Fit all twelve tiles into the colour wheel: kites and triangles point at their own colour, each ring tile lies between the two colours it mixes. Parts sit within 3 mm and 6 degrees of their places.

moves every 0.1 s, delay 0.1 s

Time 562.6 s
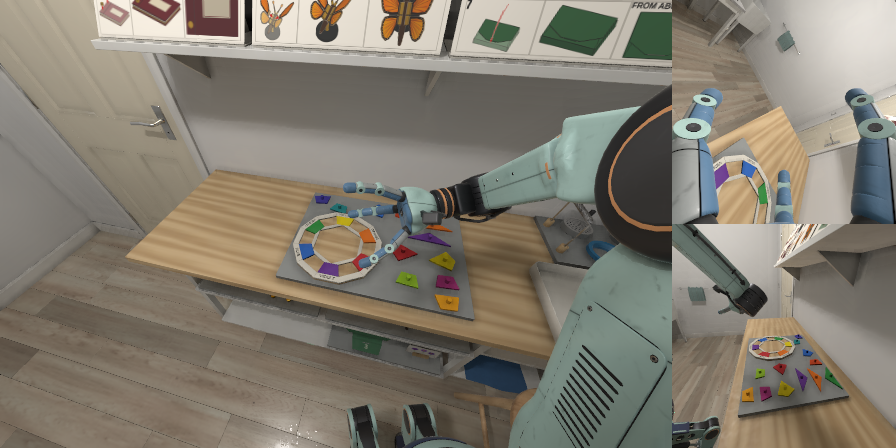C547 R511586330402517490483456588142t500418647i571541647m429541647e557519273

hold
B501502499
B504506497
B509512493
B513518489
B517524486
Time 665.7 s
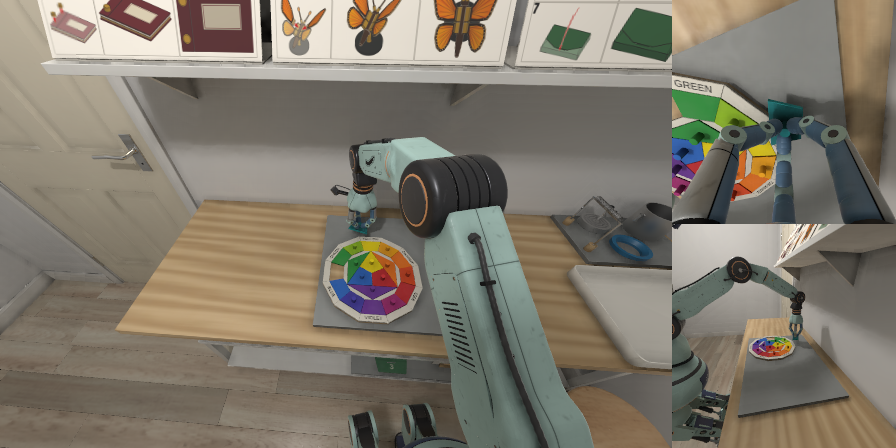C547 R520647387500600500582500557007t500489646i511506646m490506646e538553309

R478494458500539502500t500512494i485492491m516491490
R476497454499542502500t500513493i483491489m518490488
R475499453499543503500t500515492i481490488m520489487
R476502454498541504500t500514492
R479504457498539505500i481490487
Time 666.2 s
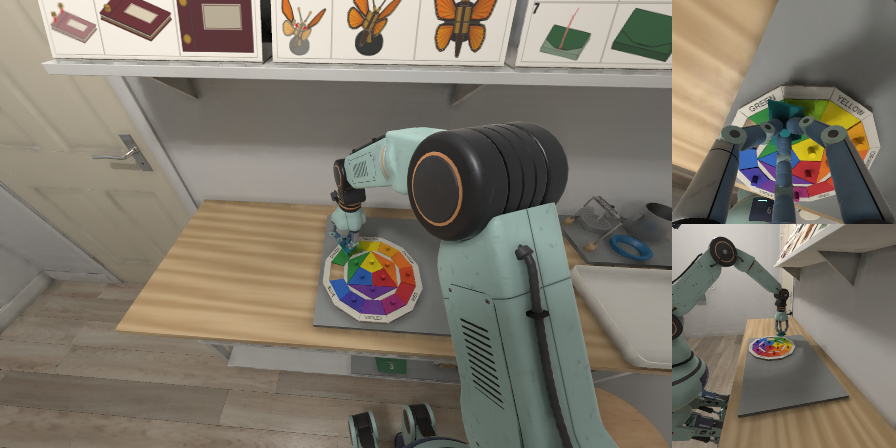C547 R508645364496600501599504487007t500490646i511506646m490506646e535537296

R483507465498533504500m519489487
R487510474498524504500
R491511484498514503500
R496510493499507502500t500512493i484491490m517491489
R499508498t500509495i487493493m514492492
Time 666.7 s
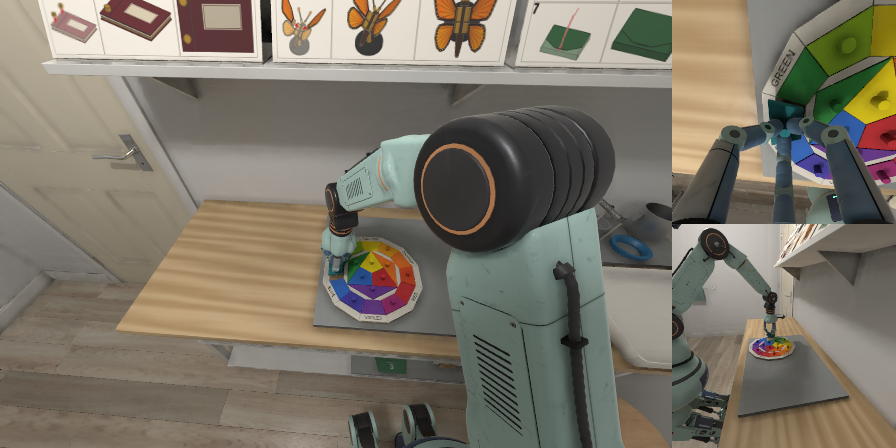C547 R500649349490600501583509444006t500490646i511506646m490506646e534531288

R500505499i487493492
R500503500
Rt500510495
hold
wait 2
R501501499499500500500
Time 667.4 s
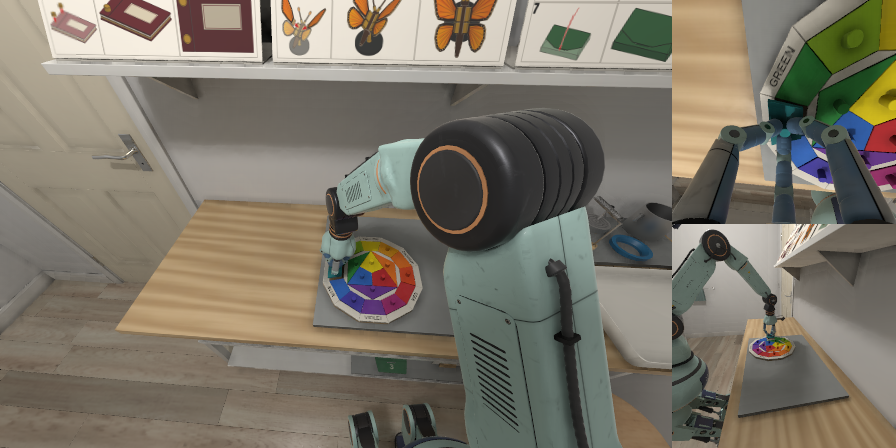C547 R500651349490599501582509443007t500489646i511506646m490506646e534532289

R501501499498501500500
R501502499498501500500
R501504500
R501504500
R502502500
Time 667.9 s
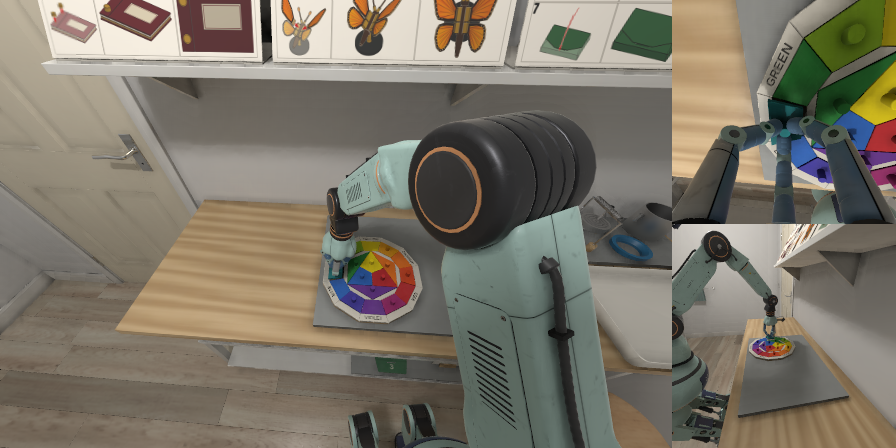C547 R500653348490599499581508442007t500489646i511506646m490506646e534532290

R503501499
R503501499
R501501500500500497500
R499502501500500494500
R498503500499500493500
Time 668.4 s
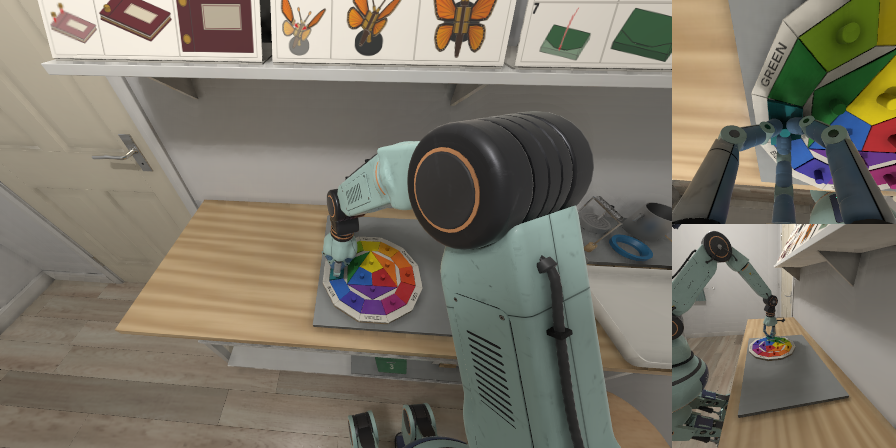C547 R501653348492600499581505442007t500489646i511506646m490506646e533533290

R498503500499500494500
R499502501500500496500
R500501500
hold
hold
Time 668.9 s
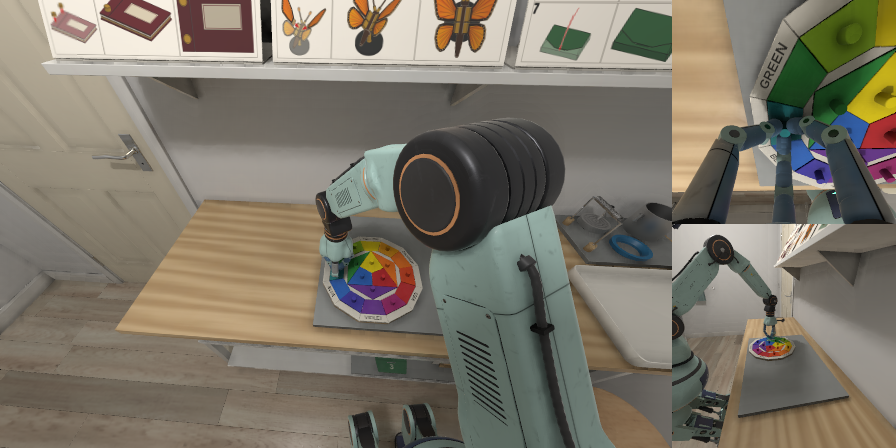C547 R501654348500600498582499442008t500489646i512506646m490506646e531534292

R500500500t500505497i493497496m507496496
Rt500499500i499500500m501500500
Rt500498500i502501500m498501500
Rt500496500i503502500m497502500
R500499500t500490500i509505500m490506500
R500497500t500478500i519512500m480512499
R500490500t500479500m481511500
R501481500t500486500i512507500
